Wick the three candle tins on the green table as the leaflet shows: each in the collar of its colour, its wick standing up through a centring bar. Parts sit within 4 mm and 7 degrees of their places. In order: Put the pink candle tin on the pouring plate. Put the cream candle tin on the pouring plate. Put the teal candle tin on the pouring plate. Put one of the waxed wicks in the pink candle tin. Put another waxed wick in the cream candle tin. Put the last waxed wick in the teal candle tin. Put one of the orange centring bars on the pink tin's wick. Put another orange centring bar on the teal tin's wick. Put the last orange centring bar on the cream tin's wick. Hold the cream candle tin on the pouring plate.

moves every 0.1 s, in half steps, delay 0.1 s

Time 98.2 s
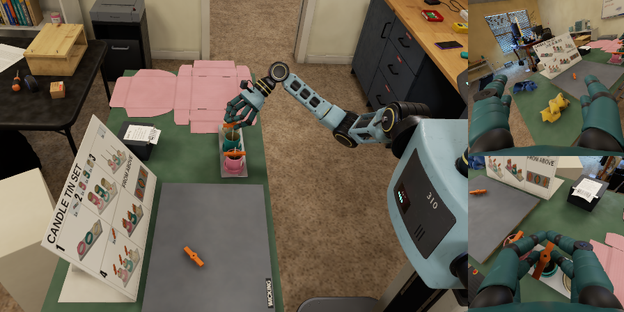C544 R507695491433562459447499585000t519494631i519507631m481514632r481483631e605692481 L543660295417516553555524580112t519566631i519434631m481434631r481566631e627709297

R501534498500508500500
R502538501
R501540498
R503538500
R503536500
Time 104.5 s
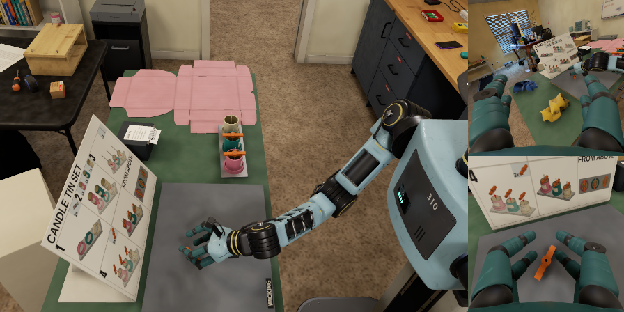C544 R481714382420554525530500595029t519477631i519522631m481523631r481478631e582701418 L543660295417516553555524580112t519566631i519434631m481434631r481566631e627710297

R502532504
R503524502
R503514502
R503508502
hold
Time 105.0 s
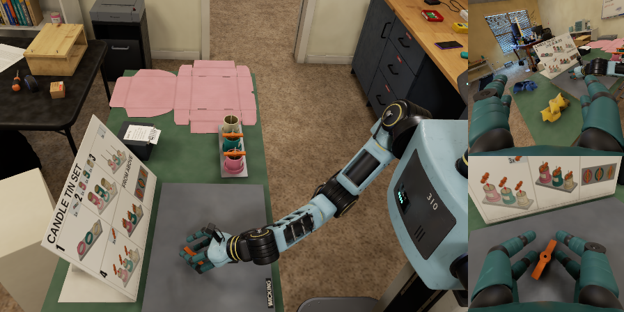C544 R481720382419554525530500595029t519477631i519522631m481523631r481478631e583702418 L543660295417516553555524580112t519566631i519434631m481434631r481566631e627710297

hold
hold
Rt500505500i500495500m500495500r500506500
hold
Rt500505500i500495500m500495500
Rt500505500i500495500m500494500r500506500
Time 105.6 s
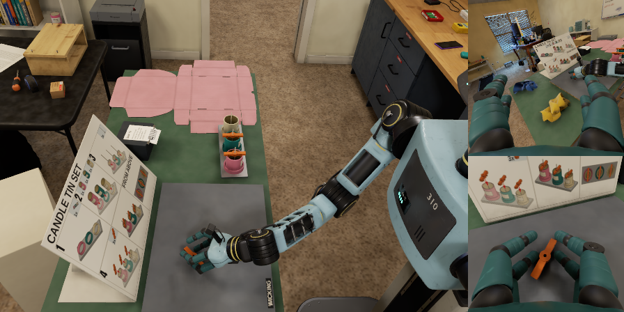C544 R482720383419554525530500595022t519481631i519520631m481520631r481481631e583702418 L543660295417516553555524580112t519566631i519434631m481434631r481566631e627710297

Rt500505500i500495500m500495500r500506500
Rt500505500i500495500m500495500r500506500
Rt500505500i500495500m500499500r500500499
Rt500505500i500495500r500500499
Rt500505500i500495500
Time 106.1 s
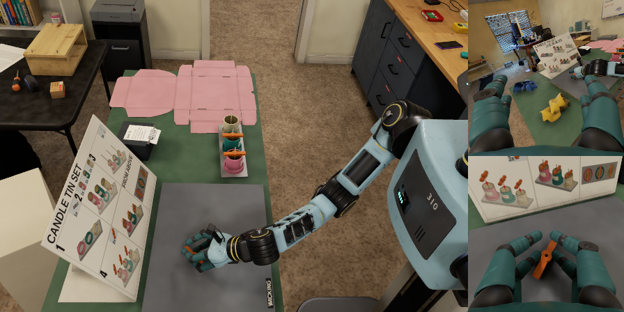C544 R482720383419554525530500595010t519487631i519514631m481516632r481485632e583702418 L543660295417516553555524580112t519566631i519434631m481434631r481566631e627710297

Rt500505500i500495500
Rt500505500i500495500
Rt500501500i500499500m500497499r500502500
R502496501t500501499i500498499m500494498r500504499
R502476504
